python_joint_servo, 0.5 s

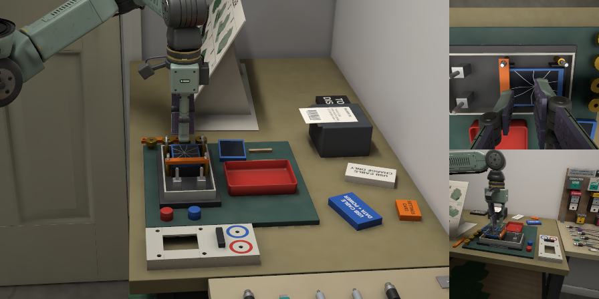R joints -10 113 75 107 64 97 103, 515 -329 115, 0 1 -100, 41 91 1, 21. Torso joints 541. Camera -84 -1502 767, 45 76 -47, 87 -50 2
arm.servo_j([-0.176, 1.968, 1.317, 1.870, 1.109, 1.688, 1.791])
arm.gripper.move(0.021)
torso.move(0.541)

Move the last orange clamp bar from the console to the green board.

arm.servo_j([-0.098, 1.927, 1.337, 1.838, 1.161, 1.691, 1.754])
